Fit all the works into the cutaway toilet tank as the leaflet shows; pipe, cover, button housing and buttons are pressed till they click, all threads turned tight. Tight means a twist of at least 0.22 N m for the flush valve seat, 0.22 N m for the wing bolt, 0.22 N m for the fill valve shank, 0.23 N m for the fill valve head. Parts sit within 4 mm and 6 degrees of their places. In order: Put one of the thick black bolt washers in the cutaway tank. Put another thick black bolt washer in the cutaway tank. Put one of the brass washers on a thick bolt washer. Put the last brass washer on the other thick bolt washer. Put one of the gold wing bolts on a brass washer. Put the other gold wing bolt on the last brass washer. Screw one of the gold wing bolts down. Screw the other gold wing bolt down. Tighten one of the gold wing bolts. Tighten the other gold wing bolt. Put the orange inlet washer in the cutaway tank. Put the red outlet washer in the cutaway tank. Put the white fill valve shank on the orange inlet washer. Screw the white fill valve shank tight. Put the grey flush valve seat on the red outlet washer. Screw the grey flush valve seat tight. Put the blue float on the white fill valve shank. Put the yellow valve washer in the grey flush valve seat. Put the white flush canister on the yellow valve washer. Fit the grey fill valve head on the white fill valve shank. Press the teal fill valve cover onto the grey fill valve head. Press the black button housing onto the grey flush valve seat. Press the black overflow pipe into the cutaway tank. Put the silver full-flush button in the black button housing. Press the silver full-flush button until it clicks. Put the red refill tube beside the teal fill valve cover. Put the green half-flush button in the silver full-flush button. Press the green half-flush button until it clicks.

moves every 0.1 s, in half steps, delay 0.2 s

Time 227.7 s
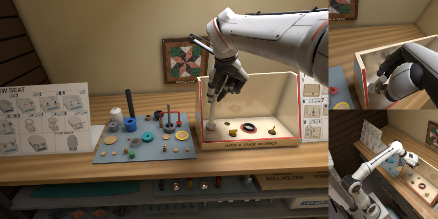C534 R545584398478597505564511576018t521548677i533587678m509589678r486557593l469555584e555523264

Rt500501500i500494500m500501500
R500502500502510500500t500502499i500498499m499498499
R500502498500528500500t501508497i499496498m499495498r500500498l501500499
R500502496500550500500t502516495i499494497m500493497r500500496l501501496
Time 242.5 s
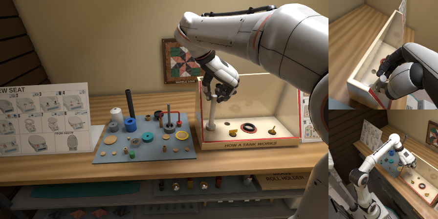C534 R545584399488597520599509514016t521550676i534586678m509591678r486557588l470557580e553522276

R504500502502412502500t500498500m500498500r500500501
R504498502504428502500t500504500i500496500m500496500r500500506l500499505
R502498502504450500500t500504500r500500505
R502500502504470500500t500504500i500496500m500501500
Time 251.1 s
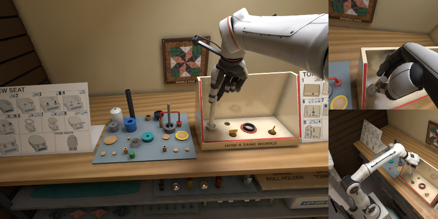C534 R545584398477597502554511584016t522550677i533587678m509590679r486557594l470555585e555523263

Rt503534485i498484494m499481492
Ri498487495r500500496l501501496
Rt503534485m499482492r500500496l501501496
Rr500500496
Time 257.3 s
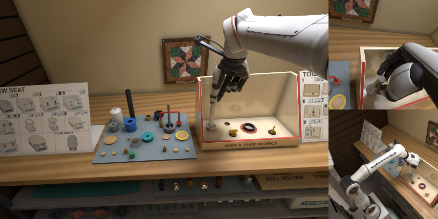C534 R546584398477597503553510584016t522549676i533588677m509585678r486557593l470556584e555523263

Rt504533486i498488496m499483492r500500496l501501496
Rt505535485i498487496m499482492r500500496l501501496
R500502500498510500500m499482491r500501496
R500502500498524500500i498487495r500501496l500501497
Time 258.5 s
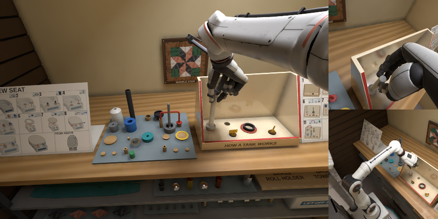C534 R545584398482597514586509551010t515553674i533583676m508587678r486559580l469559573e555522267

R502502498498536500500t515532486m498478489r500502499
R502502498498536500500
R502502498498536500500
R502502498498536502500t518532486i497488495
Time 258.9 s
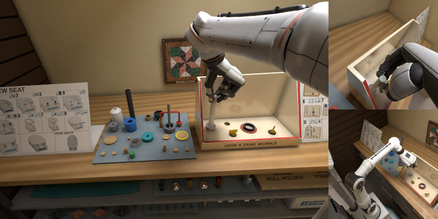C534 R545584398486597518596509528009t513554674i533583676m508586678r486561579l469560572e554522274

R502502498498530502500
R504502496496522500500t521531487
R504502496496516500500t523531487
R502502498500498500500
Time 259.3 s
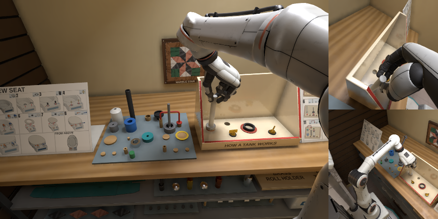C534 R545584399490597521599509508008t511555673i534582676m508586678r486561579l469560572e552523280

Rt525531487m499478489
hold
Rt525532486i497487495
hold
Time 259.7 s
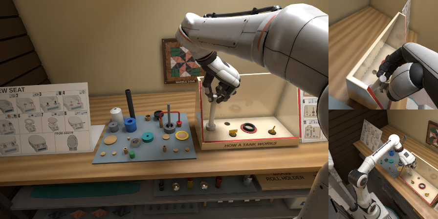C534 R545584398490597521599508510008t512555673i534582676m508586678r486561579l469560572e552523279

Rt518526490i497490496m500482491
R502502500t509510497i498496498m500493497
Rt500499500i500501500m500501500
Rt500499500i500501500
Rt501498500i500502500m500502500
Rt501498500i500502500m500503500
R500500500t502499500
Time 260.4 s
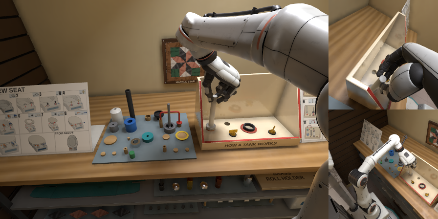C534 R545584398490597521599508509012t510552673i534584676m508588678r486561579l469560572e552523279

R500484500m499500500
R500464500m500499500
R496448500500492500500
R488440501500484498500t510495503i499503502m502499500r500496515l501496512
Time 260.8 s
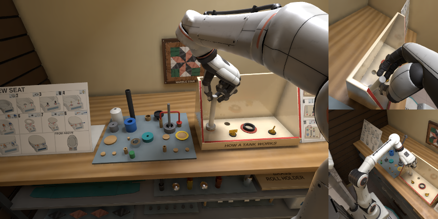C534 R545580399490597521599509509015t512551674i534586676m507589678r486561579l469560572e552523279

R474436502498476496500t510496503i499504502r500496514
R460440505498468494500t508504500i499499500m501496499r500498508l501498507
R450452508498466494500t502498501i500499500m500499500r500500503l500500502
R444464507498466494500l501500501
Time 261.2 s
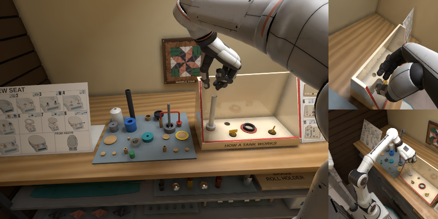C534 R540566399489598517596506526018t521548676i533588678m509587678r486557592l470556583e551523280

R442476507498464494500
R442484507498464496500
R443496509498466496500
R443506509498466496500
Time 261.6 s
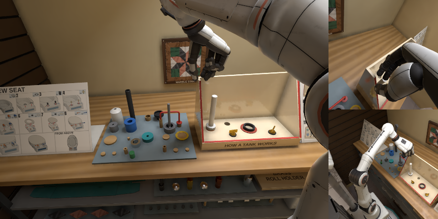C534 R527560400490599512587502550021t522545677i533588678m509587678r486557594l470556584e550523281

R445516509498464496500
R449524508498464496500
R450534508498466496500
R454542508498466496500
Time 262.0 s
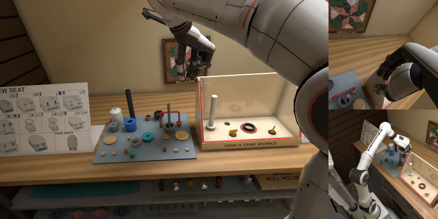C534 R515562402493600507571501571021t522545677i533588678m509587678r486557594l470556584e548523283

R456548508498464496500
R460554507498464496500
R464562507498466496500
R468570507500468498500
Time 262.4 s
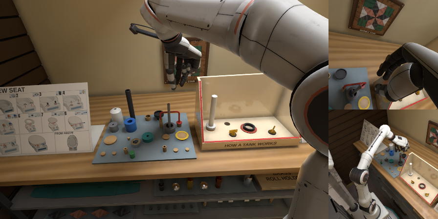C534 R506572404496600502550500587021t522545677i533588678m509587678r486557594l470556584e547523283

R476566506500474498500
R486556503500480498500
R494536500500488500500
hold
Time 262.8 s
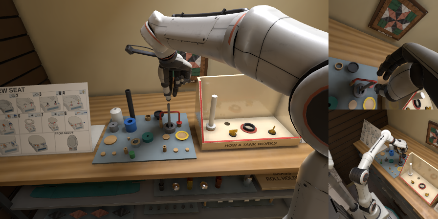C534 R500585405500600500531500595021t522545677i533588678m509587678r486557594l470556584e547523283

R502502500
hold
hold
hold
hold
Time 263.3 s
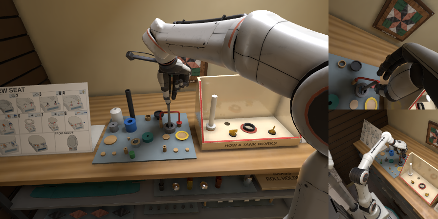C534 R500587405499600500529500596021t522545677i533588678m509587678r486557594l470556584e548523283

hold
R502502498
hold
R502502500
hold
R502508500
R500520498
R500532498502500498500
R500534498
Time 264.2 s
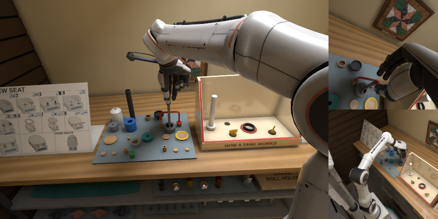C534 R500588405499600500529500596021t522545677i533588678m509587678r486557594l470556584e548523283

R502528498
R502520498
R500514498
R500508500
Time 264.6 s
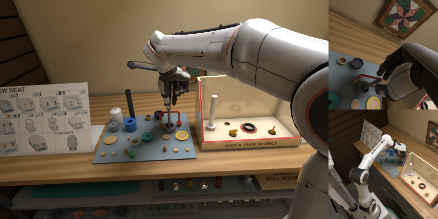C534 R500594405500600501529499596021t522545677i533588678m509587678r486557594l470556584e548523283

hold
hold
Rt500506500i500495500m500496500
hold
Rt500506500i500495500m500495500
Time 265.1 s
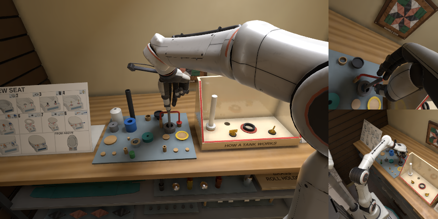C534 R500595405500600501529499596020t522545677i533588678m509587678r486557594l470556584e547523283

Rt500505500i500495500m500495500
Rt500505500i500495500m500495500
Rt500501500i500494500m500495500
Ri500500499m500495500
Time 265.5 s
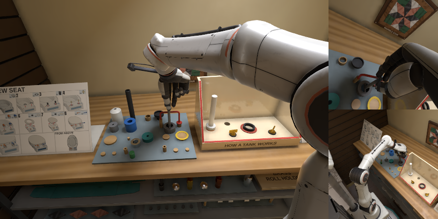C534 R500595405500600501529499596007t522552677i534581678m509580678r486557594l470556584e547523283

Rt500500499m500495500
Rt500507498i499496499m500500499r500500499
Rt501510498i499493499m500500499r500500497l500500498
Rt501512497i499491498m500499498r500500496l500500496
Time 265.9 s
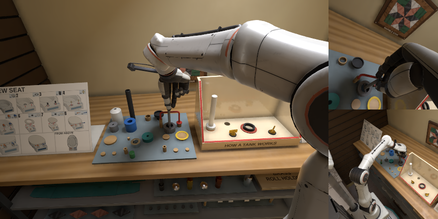C534 R500595405500600501529499596004t521552677i534581678m509574678r486557594l470556584e547523283

Rr500500496l501500496
Rt502511497i498491497r500500496l501501496
Rt503510497r500500496l501501496
Rr499500496
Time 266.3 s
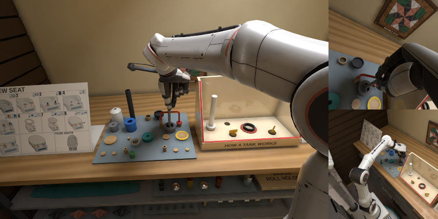C534 R500595405500600501529499596000t520556677i535580679m509574676r486557589l470556580e547523283

Rt504509497r499501496l500501497
Rr500501496l500501497
R502494498
R502480496t505510497r500501497l500501497
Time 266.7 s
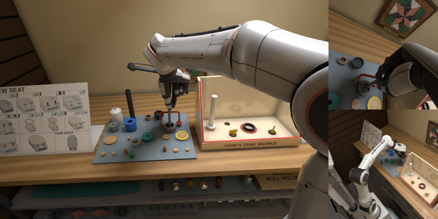C534 R500595405500600501529499596000t519556676i535579679m509574676r486558584l470557576e547523283

R509466485
R521456464t505509498i497490497r499502498l500501498
R534450445
R542446430
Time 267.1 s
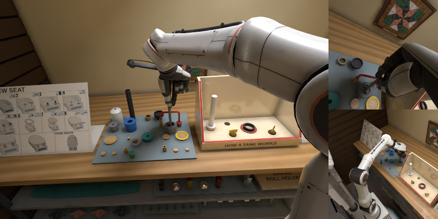C534 R501590403500600501529499596000t520556676i535580679m509574676r486559581l469559573e550523279

R548448426r500502499
R554448423
R558450425
R564454430496500498500
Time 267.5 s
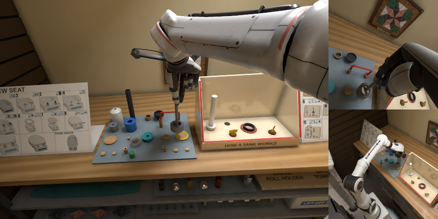C534 R510578388499600502529498596000t520556677i534580679m509574676r486561580l469559572e559523263

R575460442
R587468459
R597480480
R603496504498502498500
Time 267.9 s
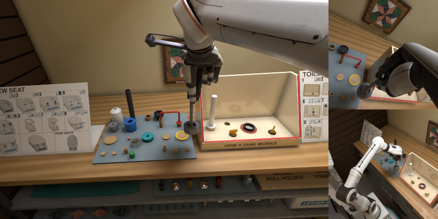C534 R525568374499600501529499596000t520556677i534580679m509574676r486561579l469559572e565526247

R602508526498504498500
R599516538
R598522544500504498500t506509497
R594526544
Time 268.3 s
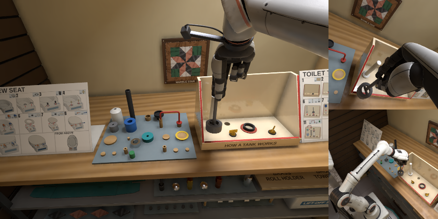C534 R547568376499600500530500595000t520556677i534580679m509574676r486561579l469559572e558526244

R594528544
R594530544
R594532544
R594534544
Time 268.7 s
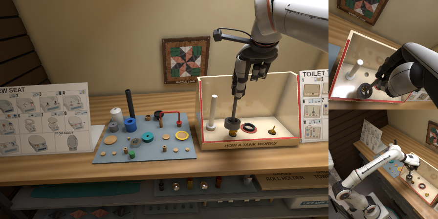C534 R567573385499600499531501595000t521555677i534580679m509574676r486561579l469559572e552524253

R584534539
R565534531
R542528519
R519516508
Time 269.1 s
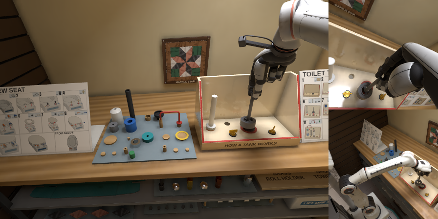C534 R586580394499600499531502595000t521555677i534580679m509574676r486561579l469559572e552523263

hold
hold
hold
hold
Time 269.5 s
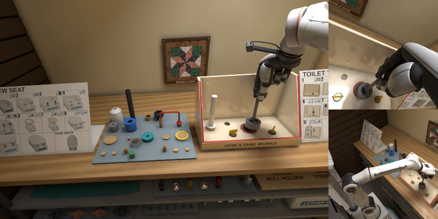C534 R589582395500600499531501595000t521555677i534580679m509573676r486561579l469559572e552523265

R498502500
hold
R498500500
hold
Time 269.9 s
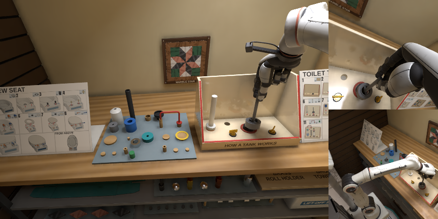C534 R589582395500600500531500595000t521555677i534580679m509573676r486561579l469559572e552523264

hold
R500502500
R500502500502500500500
R500504500506500501500
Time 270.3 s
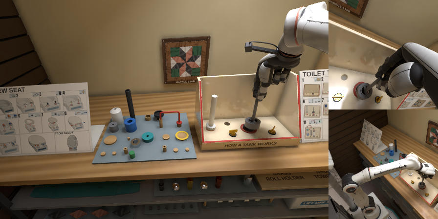C534 R589582395500600500531500595000t521555677i534580679m509573676r486561579l469559572e552523264

R502506498508500501500
R502506496506500501500
R500504498506500501500
R500504498506500501500
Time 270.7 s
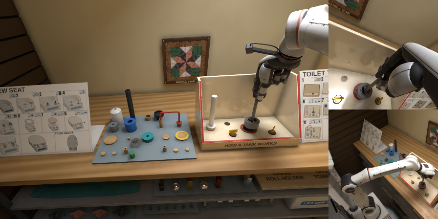C534 R589583396500600504531497595000t521555677i534580679m509573676r486561579l469559572e552523262

R500504498506502501500
R502508498
R500510498502500502500
hold
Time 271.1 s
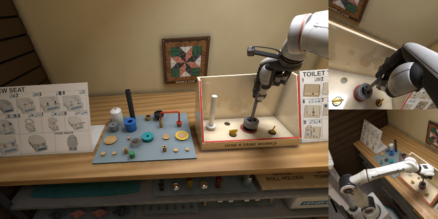C534 R589583396498600508532493594000t521555677i534580679m509573676r486561579l469559572e551523260

hold
hold
R500504500
R502506500502500500500
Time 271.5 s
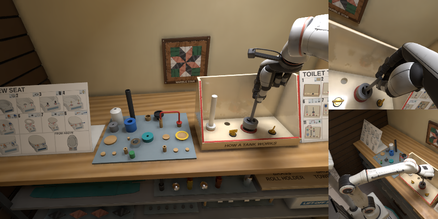C534 R589584395498600509532493595000t521555677i534580679m509573676r486561579l469559572e551523260

R502510500
R500512498
R500512498
R500512500
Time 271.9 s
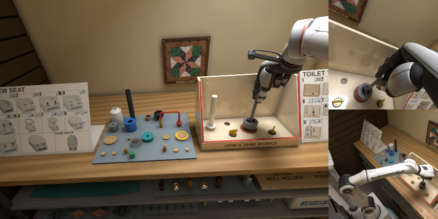C534 R589585396498600509532492594000t521555677i534580679m509573676r486561579l469559572e550523259

hold
R500502500t504510497i498489496
hold
hold
hold
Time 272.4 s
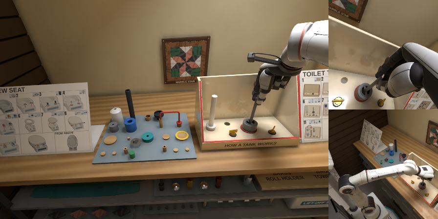C534 R589586395498600509532492594000t521554677i535579679m509573676r486561579l469559572e550523259

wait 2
R496502504490508497500
R497502506482520496500t505512497i497489496m500499500
R498502504486534497500
R498502500494546499500m500499500
R498502498498554500500t506513496
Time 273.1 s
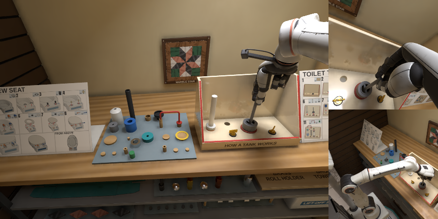C534 R589586396500600501545499589000t520554677i534578679m509573676r486561579l469559572e552523263

R498502498498560500500t507513496i497489496
R498504498498570498500
R498504498498580498500
R496502498498586498500
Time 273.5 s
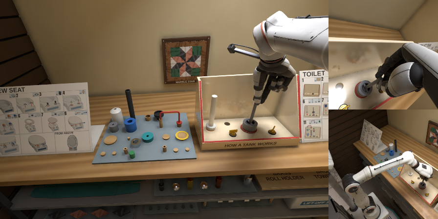C534 R588586395500600501579500561000t519555677i534578679m509573676r486561579l469559572e554522268

R496504498496588498500t506509498i498491497
R498504500496572498500t502503499i499497499
R498504500496552498500t500499500i500501500m500501500
R500504498498524500500t500499500m500502500
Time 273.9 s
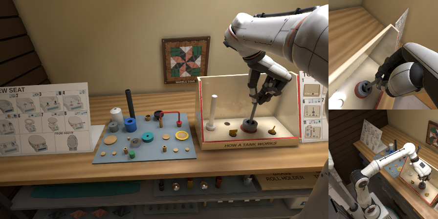C534 R588586395501600501600499505000t519555677i535579679m509573676r486561579l469559572e554523284

R500504498502502502500t501498500i500502500m500503500
R502506496506490503500t501498500i500502500m500503500
R502510496510486505500t501495500i499506500m500506501r500499502l500499502
R504514496512482505500t501490500i499510499m500512502r500500505
